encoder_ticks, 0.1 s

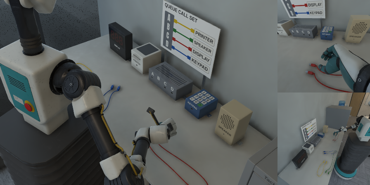R joints -39 49 121 23 -23 71, 345 -304 99, 25 58 -78, 92 -39 1, 24, tips 15 27 125, 21 66 125, 4 66 125, -12 67 122, -28 69 109. Torso joints 407. Base. Camera -484 -749 1119, 63 43 -65, 56 -83 0
1609,2605,3430,2305,1784,2858,24,15,27,125,21,66,125,4,66,125,-12,67,122,-28,69,109,407,0,0,2048

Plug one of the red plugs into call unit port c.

1604,2609,3428,2297,1792,2867,24,15,27,125,21,66,126,4,66,125,-12,67,122,-28,69,109,407,12,4,2078
